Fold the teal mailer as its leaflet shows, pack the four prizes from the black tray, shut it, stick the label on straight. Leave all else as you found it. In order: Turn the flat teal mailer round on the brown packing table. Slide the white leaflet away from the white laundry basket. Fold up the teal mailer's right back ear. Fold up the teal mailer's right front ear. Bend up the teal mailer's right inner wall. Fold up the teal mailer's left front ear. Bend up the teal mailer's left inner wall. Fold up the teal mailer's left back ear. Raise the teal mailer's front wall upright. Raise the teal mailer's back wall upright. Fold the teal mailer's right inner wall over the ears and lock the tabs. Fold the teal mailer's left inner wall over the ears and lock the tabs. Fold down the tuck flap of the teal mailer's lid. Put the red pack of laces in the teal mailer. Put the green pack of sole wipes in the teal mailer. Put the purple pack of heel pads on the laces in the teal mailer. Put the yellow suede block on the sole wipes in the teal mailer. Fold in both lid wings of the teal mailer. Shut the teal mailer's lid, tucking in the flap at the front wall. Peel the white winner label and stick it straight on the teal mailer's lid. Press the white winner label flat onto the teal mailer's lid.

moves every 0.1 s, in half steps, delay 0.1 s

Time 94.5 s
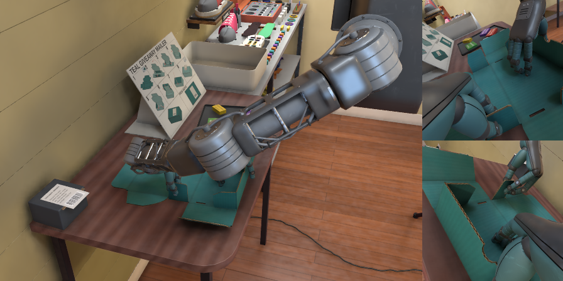C532 R515720541505600502403506477091t516492623i520598627m503599624r488596622e612662594 L469712520519598495474500403000t515462625i521447626m504447626r487447622e502625440

L526484491502500520500t503474489i499512494m501504497r501504498
L530484493504500528500t504475489r501506497
L530486491506500533500i499513495m500505498r501505498
L530488493506500533500
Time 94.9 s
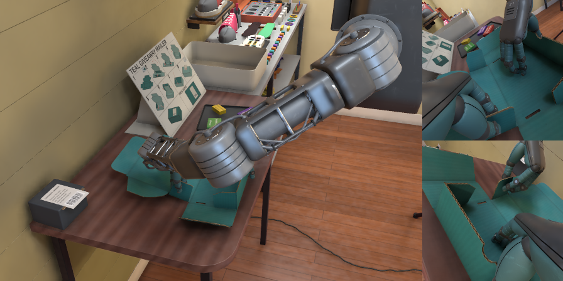C532 R515720540506600502403506477091t516492623i520598627m504599624r488596622e613662594 L473710518501600497474498403000t514461624i522448625m505447625r487448622e502622429

L530490493506500535500
L530494493506500535500t505476490
L532494493506500533500
L533496494507500532500
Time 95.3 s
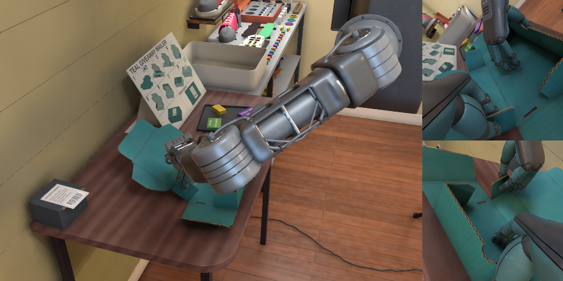C532 R515720540506600502403506477091t516492623i520597627m504599624r488596622e613662594 L477709517474597502475495403000t514461625i522448626m504447625r487448622e504618420

L533500494506500533500e551544457
L532502493506498535500
L532504491508498536500
L533506489508498536500
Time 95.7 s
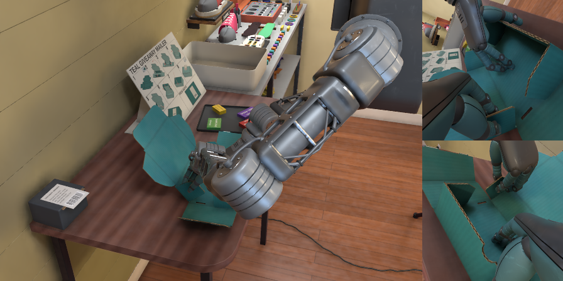C532 R515720540506600502403506477091t516492623i520597627m504599624r488596622e613662594 L481709516450586506477494403000t514461625i522448626m504447625r487448622e513625412

L538512491506496535500
L541518490506496535500
L541522490508498536500t506475489i497513494m501504498
L539524489508498536500
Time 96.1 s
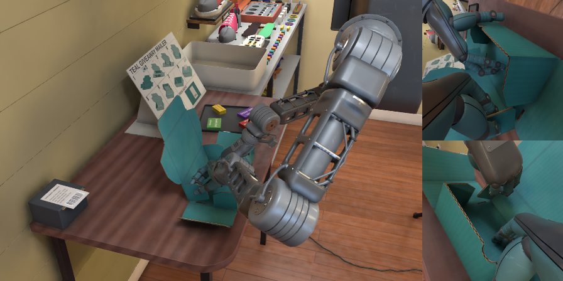C532 R515720540506600502403506477091t516492623i520597627m504598624r488596622e613662594 L486711515428569510480493402000t514461625i522448626m504447625r487448622e530638406

L532522491506496533500e602552503
L521518492506496533500e597546512
L510522495505498525500
L504528495503498511500
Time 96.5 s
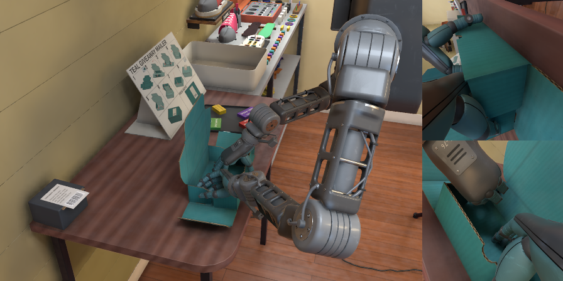C532 R515720540505600502403506477091t516492623i520598627m504599624r488596622e613662594 L489714514413547512484494401000t514460624i519448625m504447625r487448622e550649407

L499524496501498504500
Lt504476490m500505497
hold
hold
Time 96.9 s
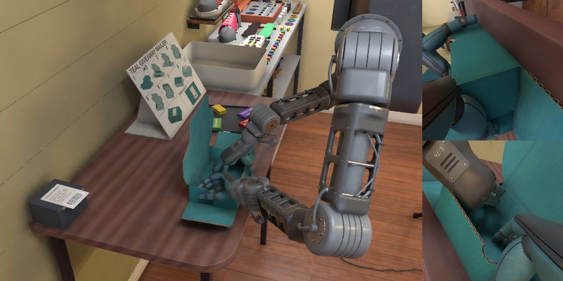C532 R515720540505600501403506477091t516492623i520597627m503598624r488596622e613662594 L489715515411544513484495401000t512460624i519448625m504448624r487448622e556652409

R501500503m501502502
R501472503t499502501i501505499m501503502r500502500
R497430501t499498501i501505499m500504501r500506500
R499402502501496496500t500502500i500500499m500494500r500495500
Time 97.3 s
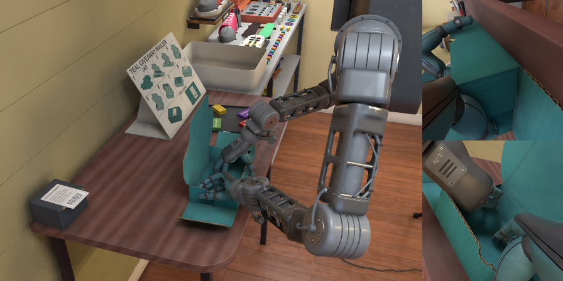C532 R515716541508600502403509477092t515494624i521600626m504601626r488597622e612662595 L489715515411545512484495401000t511460624i519448625m504448624r487448622e556652408

R514418509498486499500t500501501i500491500m500489500r500489500
R528446517495474503500m500489500e509476559
R528464532494468506500i500494499m500488500r500489500
R520474542494466506500t500498500i500493499m500488500r500489500
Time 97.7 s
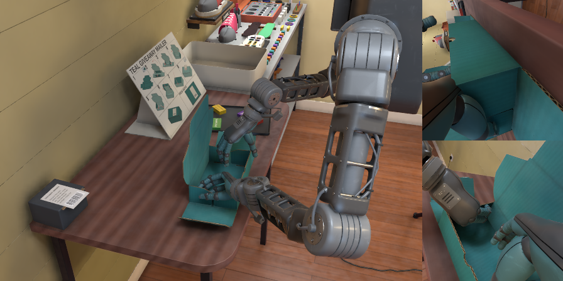C532 R519700543506600501407506464082t515494625i521592626m504591626r488588622e612659602 L489715515411545512484495401000t511460624i519448625m504447624r487448622e556652409

R517484547494466506500i500491500m500488500r500488500
R512490550494468506500i500490500m500488500r500490500
R509494551494468506500t500499500i500489500m500494500
R507496552494468506500i500489500m500494500
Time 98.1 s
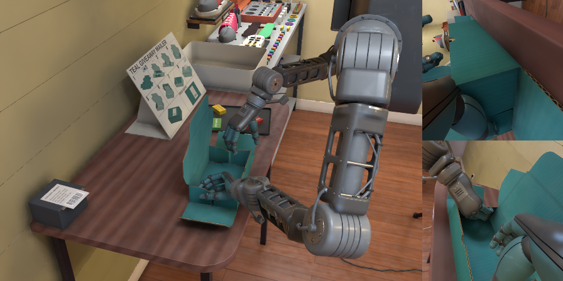C532 R521697552502600498417500445073t515493624i521583626m504577626r488575622e615650618 L489715515411545512484495401000t511460624i519448625m504447624r487448622e556652409

R508496553494468506500t500504501i500500499m500499500
R508496553494468506500t500512502i500499499m500496499
R510498554494468506500t500510500i500496500m500498500
R508496555494468506500t500508499i500496500
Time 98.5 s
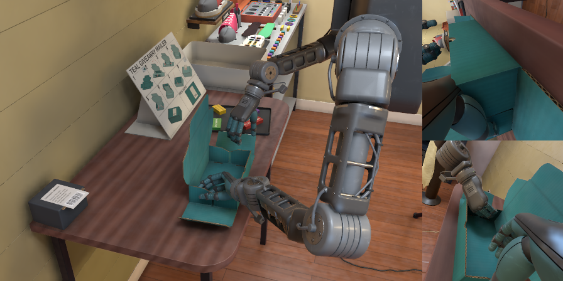C532 R523696565497600494435493424060t515499626i521576625m504572625r488572622e615638631 L489715515411545512484495401000t511460624i519448625m504447624r487448622e556652409

R508496555494468506500t500505498i500496500
R508498555491468508500t500509499
R504506554484476510500t500512500
R496512553479484512500t500514500
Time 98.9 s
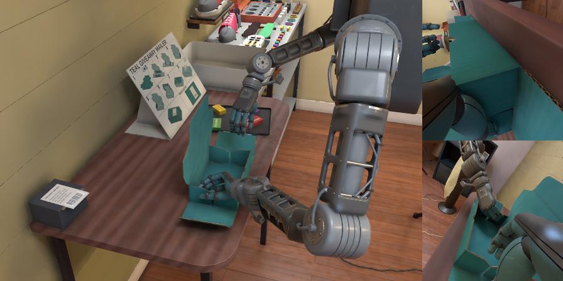C532 R524695577493599487455485412047t515509624i521571625m504571626r488572622e616629637 L489715515411545512484495401000t511460624i519448625m504447624r487448622e556652409

R494516553477486514500t500505500i500498500m500499499
R493516555475488513500t500510499i500493499m500497499
R493518555475488513500t500502500i500499500m500500499
R493518555476488516500t500510499i500497500m500499500
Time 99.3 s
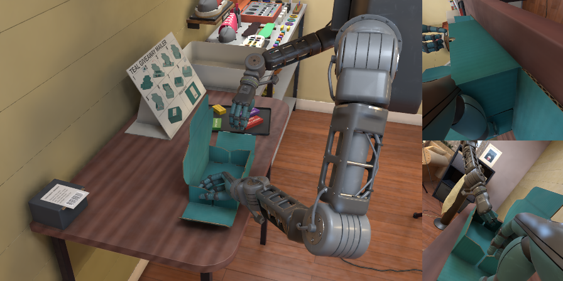C532 R523698588485594468466465413032t515521624i521567625m504569625r488572622e618631636 L489715515411545512484495401000t511460624i519448625m504447624r487448622e556652409

R493518555477488514500t500501501i500504501m500502501
R494518551477488512500
R497510530487492508500
R499504510t500499500
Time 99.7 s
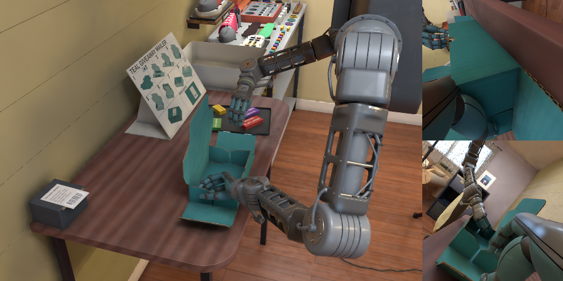C532 R521701598480585451478447418032t515523625i521570626m504571625r488572622e614638631 L489715515411545512484495401000t511460624i519448625m504447624r487448622e556652409

R501502503500500500500
hold
hold
hold
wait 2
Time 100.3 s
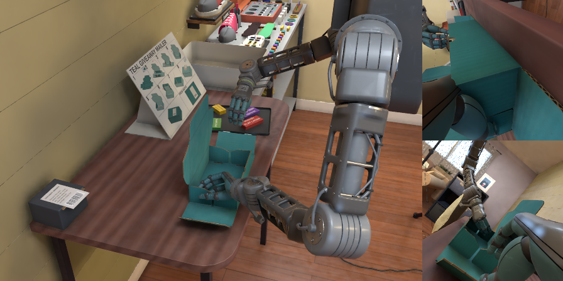C532 R521701599479584450478447418033t515523625i521571626m504571626r488572622e613638630 L489715515411545512484495401000t511460624i519448625m504447624r487448622e556652409

R504500501
hold
R502500501
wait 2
R499546497
R497582491e467532471
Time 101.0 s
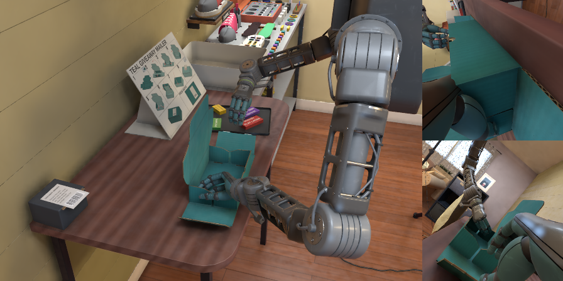C532 R521701599479584451478447418033t515523625i521571626m504571626r488572622e613638631 L489715515411545512484495401000t511460624i519448625m504447624r487448622e556652409

R492562466
R490518457t500506500i500494500m500494500r500494500
R495500469
R499498489503500499500i500494500m500494500r500494499
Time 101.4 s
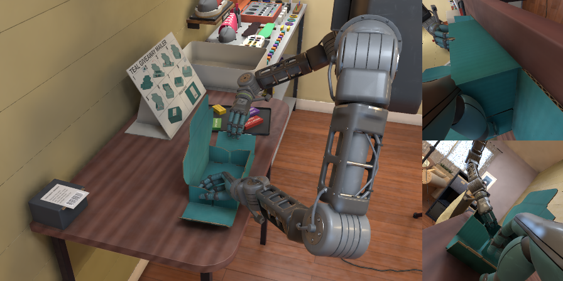C532 R519713593479584450478446418031t515524625i521569626m504570626r488571622e608644625 L489715515411545512484495401000t511460624i519448625m504447624r487448622e556652409

Rt500501500i500494500m500494500r500494499
R500496500503500499500t500499500i500494500m500494500r500494500
Ri500493500m500494500
R502498501502500501500i500493500m500494500r500495500
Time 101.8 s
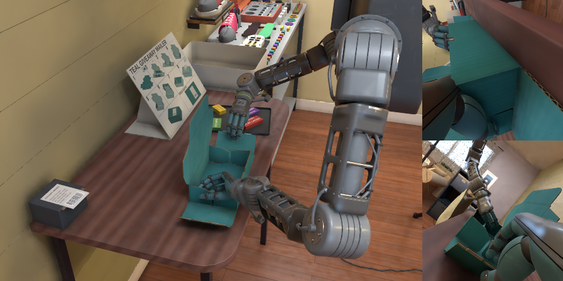C532 R519712592480585452478448417019t515527625i521561626m504561626r488562621e609644626 L489715515411545512484495401000t511460624i519448625m504447624r487448622e556652409

R503500499504500501500i500493500m500494500r500495500
Ri500493499m500494499r500495500
R501498498503500499500t500504499i500497499m500499499r500493500
Rt501510498i500496498m500498499
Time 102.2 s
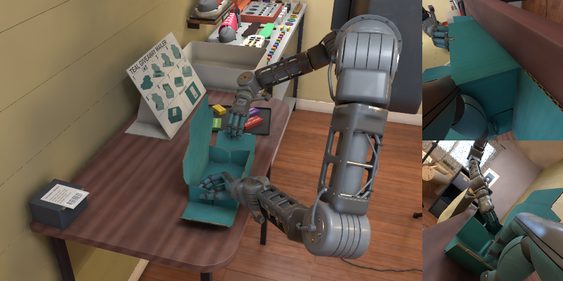C532 R519712592480586453478450416012t515527625i521553626m504554626r488556622e610643626 L489715515411545512484495401000t511460624i519448625m504447624r487448622e556652409

R500498500503500499500t501517496i499493497m500497498r500493500
R502498501t502522493i499490495m500494497
Ri499490496m500496498
Ri499489495m500496499r501495498
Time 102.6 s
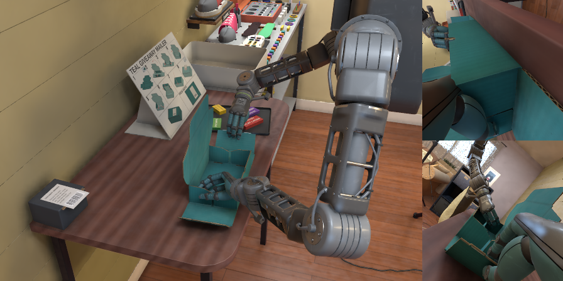C532 R519712592480587455478451416000t515535623i520549624m504551624r488550622e610642627 L489715515411545512484495401000t511460624i519448625m504447624r487448622e556652409

Rt502516494i499488495
Rt502517494
hold
R498484487507500498500
R492456466518500495500
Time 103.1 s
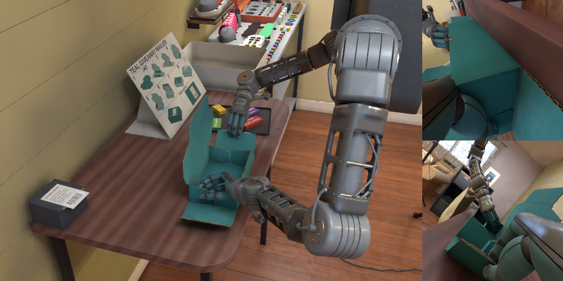C532 R519712592480587455478451416000t515536623i518548624m504549624r488549622e610642627 L489715515411545512484495401000t511460624i519448625m504447624r487448622e556652409

R488440450527500494500
R486438439530500493500
R484446430530500491500
R482456423530502493500
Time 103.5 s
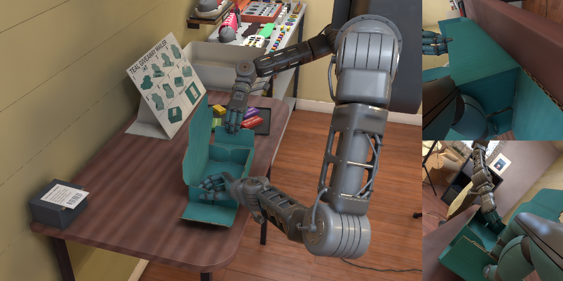C532 R517701583485595471476468408000t515535623i518548624m504550624r487550623e610636632 L489715514411545512484495401000t511460624i519448625m504448624r487449622e556652409

R481470421528502492500
R481484421525500493500t502517494r501494497
R487494441518500495500t501508498i501494498m500498499r500497499
R494498473509502499500t500500499i500501500m500501500r500501500
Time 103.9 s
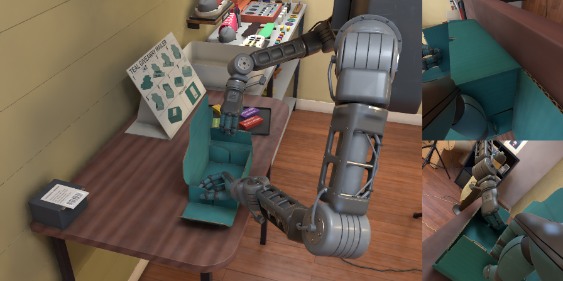C532 R513694569491599491475489404000t515535623i518549624m504550624r487550623e600636632 L489715515411545512484495401000t511460624i519448625m504448624r487448622e556652409

R500498494t500498500i500502500m500502500r500502500
R500496500t500497500i499504500m500505500r500504499
R505488523491502503500t500490500i499516500m500515500r500516499
R510476556478502510500t501476500i500529500m500521500r500529498
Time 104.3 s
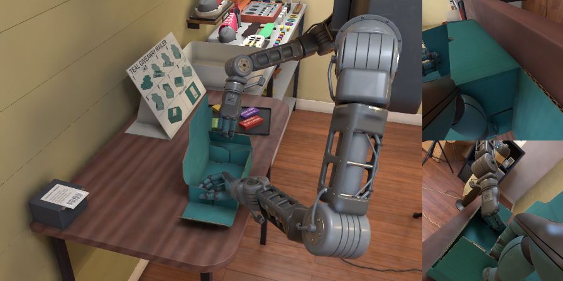C532 R512693564492600497474495404005t514531624i518551625m504552624r487553623e598637631 L489715515411545512484495401000t511460624i519448625m504448624r487448622e556652409

R515478580472502514500t501473500i502523501m500523501r501522499
R513486590472504516500t501483500i503515501m500516501
R513502592470504516500t500499500r500505500
R511516592470504516500t500507500r500503500
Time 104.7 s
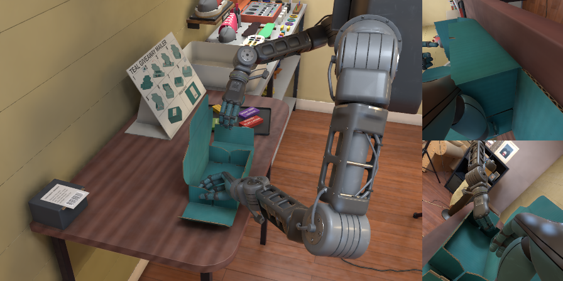C532 R514688578482596480474476407057t515506624i519578626m504577625r488578622e610631636 L489715515411545512484495401000t511460624i519448625m504447624r487448622e556652409

R509534585471504518500i501501500r500502500e529514488
R509550576471504518500
R507570552472502516500
R502588520472502516500
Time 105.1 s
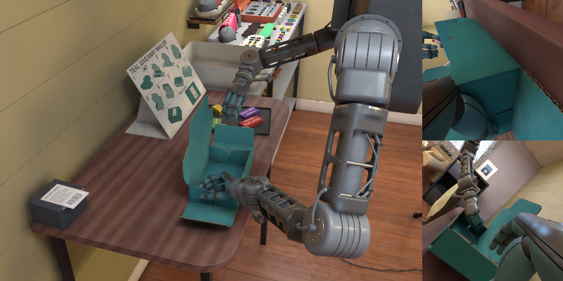C532 R515693594470588463476455414054t515512624i521580626m504580625r488581622e617634634 L489715515411545512484495401000t511460624i519448625m504447624r487448622e556652409

R498574499479502512500
R499536496
R500506500500500500500
R502500501
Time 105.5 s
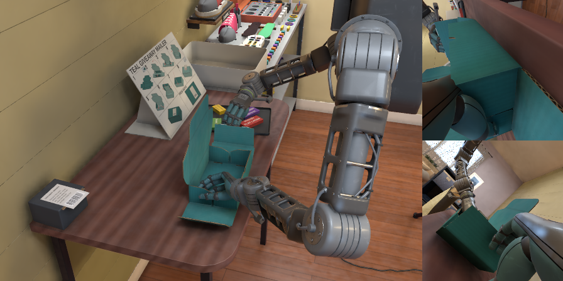C532 R515708598461576448480438424053t515512624i521580626m504580625r488581622e612645624 L489715515411545512484495401000t511460624i519448625m504447624r487448622e556652409

hold
hold
R497494482500500500500
R490486457497500501500
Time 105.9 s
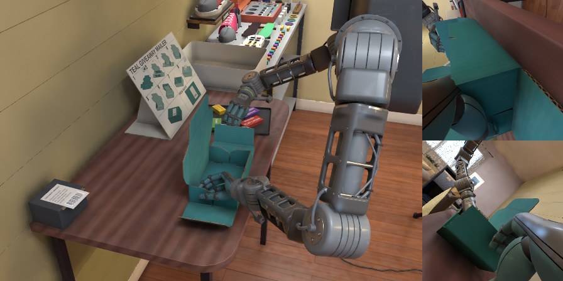C532 R515707597461576448480438424053t515512624i521580626m504580625r488581622e612644625 L489715515411545512484495401000t511460624i519448625m504447624r487448622e556652409

R487482441496500501500e504504495
R486480437496500501500e502504494
R485486434494500500500e498510487
R483496428491500501500e493520477
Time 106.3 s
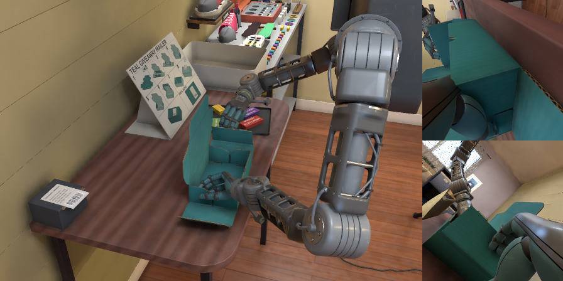C532 R512704587460575447480436425053t515512624i521580626m504580625r488581622e613645623 L489715515411545512484495401000t511460624i519448625m504447624r487448622e556652409

R484502430493500502500t500501500i500500499e489522474
R486506437495500503500e489520474
R489508448502500501500
R491508462514500496500t500502500i501500500m500499500r500499500
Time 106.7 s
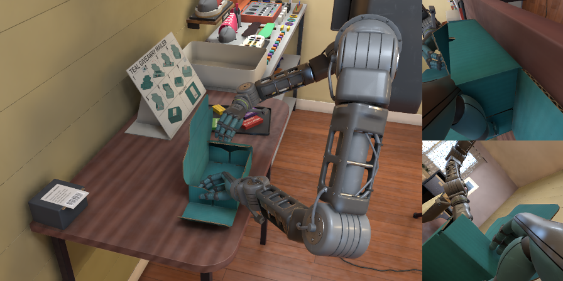C532 R508704571459571443481432429052t515513624i521579625m504580625r488581622e611650618 L489715515411545512484495401000t511460624i519448625m504447624r487448622e556652409

R494508473524502497500t500504500i500498500r500494500
R496510480530504499500t500509500i500496501m501498500
R497514484532506500500i500496500r500495500
R495516484533506502500
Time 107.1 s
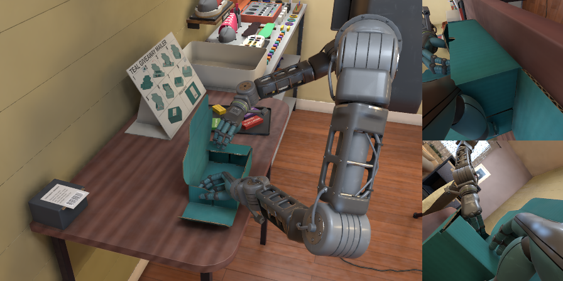C532 R507706566460582458478447418050t515514624i521579625m504579625r488576622e610648620 L489715515411545512484495401000t511460624i519448625m504447624r487448622e556652409

R496516486534506505500
R499516489531506508500
R500516494531506510500e496482520
R502518494530506512500e492482518
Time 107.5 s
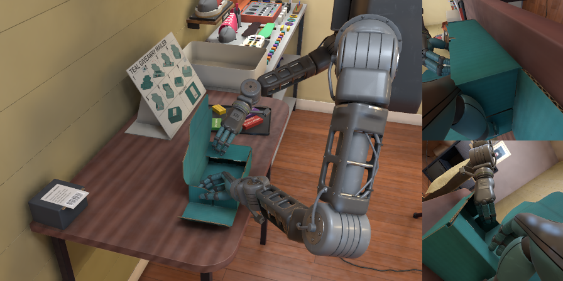C532 R506709565456588481476468409047t514516624i521577625m504578625r488574622e610644625 L489715515411545512484495401000t511460624i519448625m504447624r487448622e556652409

R503516499529504513500t501507499i500497500m500497499r500498500e498488512
R504516501529504515500i500496500
R503514503528504519500i500495500r500497500
R503512505527504521500i500495500m500498500
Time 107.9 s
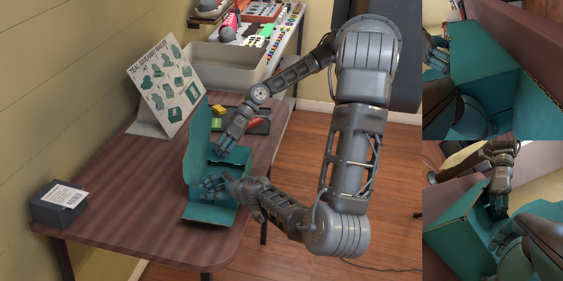C532 R506711566448585499475484405042t515520624i521576625m505576625r488573622e610642627 L489715515411545512484495401000t511460624i519448625m504447624r487448622e556652409

R502512507525504520500t501503500i500495500r500498500
R501512511519502521500i500494499m500498500
R500514515516502522500t500502500
R498516518516502524500
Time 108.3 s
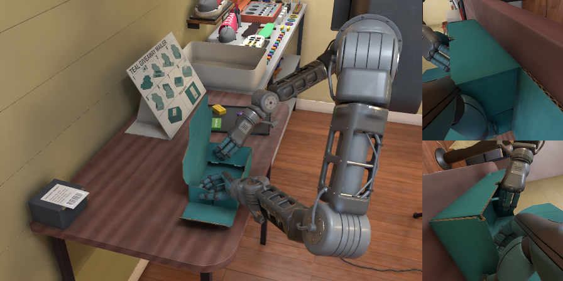C532 R505712566434573514475495403038t516523624i521577625m505574625r488570622e616645623 L489715515411545512484495401000t511460624i519448625m504447624r487448622e556652409

R498520518515502519500t500502500i500494500
R495522517515502511500
R493524517515502507500
R493526517513502506500
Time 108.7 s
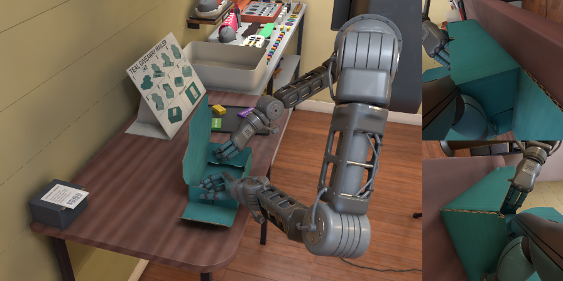C532 R504713567425563520475500403037t516525624i520579625m505573625r488570622e620648619 L489715515411545512485495401000t511460624i519448625m504447624r487448622e556652409

R495526517511502504500
R497526516513502500500
R499524516511502497500
R501524517510502495500
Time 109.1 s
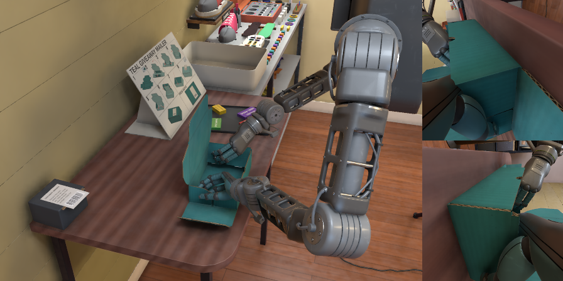C532 R503715567422559522475504403036t516525624i519579625m505573625r488570622e621650616 L489715515411545512485495401000t511460624i519448625m504447624r487448622e556652409

R500522519510502495500
R503522518
hold
R503520518
hold
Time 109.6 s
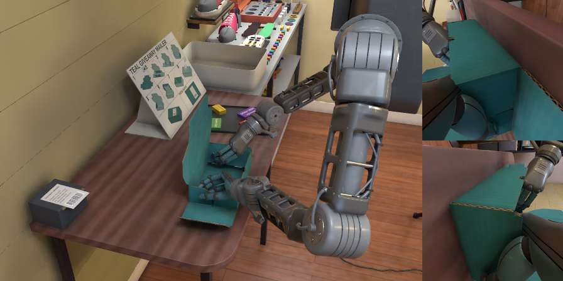C532 R503716567423559523475505403036t516525624i519579625m505573625r488570622e621651615 L489715515411545512485495401000t511460624i519448625m504447624r487448622e556652409

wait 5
R503514511504502495500i501492500
R503508505500502494500t500497500i501495500m500502500r500503500
R503504499498502493500t499492501i501499500m499505501r500507500
R502500494495502494500t499489501i502502500m499507501r500510500
R501496490493502496500t500491500
